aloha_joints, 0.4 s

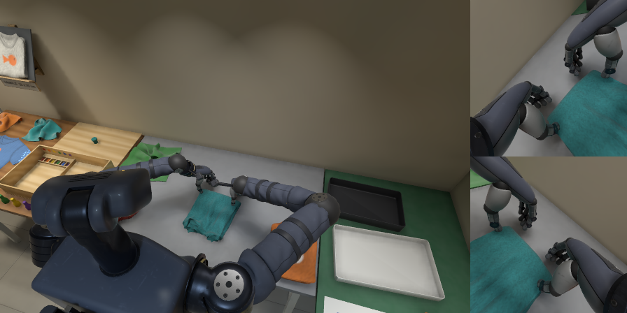R joints 89 36 -115 103 51 -44 77, 544 -86 50, -11 13 -99, 97 23 -8, 47, tips 15 16 124, 21 77 126, 4 78 126, -13 78 122, -28 80 109. L joints 60 31 -73 93 52 -60 39, 565 45 50, -14 -10 -99, -90 44 8, 46, tips 15 -17 124, 21 -77 125, 3 -78 125, -13 -78 121, -27 -80 109. Torso joints 673. Base. Camera -108 -300 1020, 66 20 -72, 28 -96 -2
[1.043, 0.538, -1.282, 1.628, 0.906, -1.053, 0.677, 0.48, 0.015, -0.017, 0.124, 0.021, -0.077, 0.125, 0.003, -0.078, 0.125, -0.013, -0.078, 0.121, -0.027, -0.080, 0.109, 1.549, 0.628, -2.001, 1.795, 0.889, -0.773, 1.350, 0.49, 0.015, 0.016, 0.124, 0.021, 0.077, 0.126, 0.004, 0.078, 0.126, -0.013, 0.078, 0.122, -0.028, 0.080, 0.109, 0.673, 0.000, 0.000, 0.000]

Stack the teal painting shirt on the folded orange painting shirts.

[1.036, 0.518, -1.283, 1.616, 0.898, -1.055, 0.695, 0.48, 0.015, -0.017, 0.124, 0.021, -0.078, 0.125, 0.004, -0.077, 0.125, -0.013, -0.078, 0.121, -0.027, -0.080, 0.109, 1.531, 0.622, -1.990, 1.790, 0.866, -0.803, 1.402, 0.48, 0.015, 0.016, 0.124, 0.021, 0.077, 0.126, 0.004, 0.077, 0.126, -0.013, 0.078, 0.122, -0.028, 0.080, 0.109, 0.673, 0.000, 0.000, 0.000]
